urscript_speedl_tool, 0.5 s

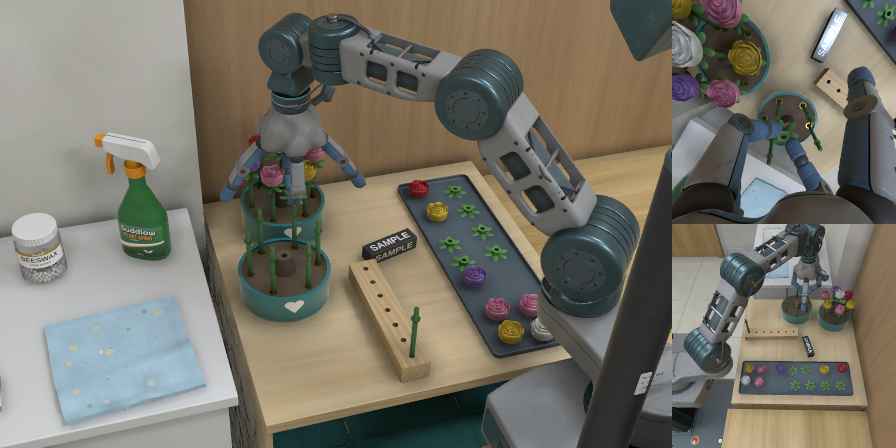R -53 868 1152, 1 100 -1, 19 -1 -98, 14, tips 0 -17 156, 109 0 150, 0 16 156, -107 0 151. Base. Camera 1059, 1 63 78, 100 -2 0

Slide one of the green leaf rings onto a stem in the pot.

speedl(in_tool([-0.096, -0.023, 0.030, 0.00, -0.01, -0.12]), a=5)
rq_move(239)
set_thumb([0.000, 0.000, 0.000])
set_index([0.000, 0.000, 0.000])
set_middle([0.000, 0.000, 0.000])
set_ring([0.000, 0.000, 0.000])
set_base([0.000, 0.000, 0.000])
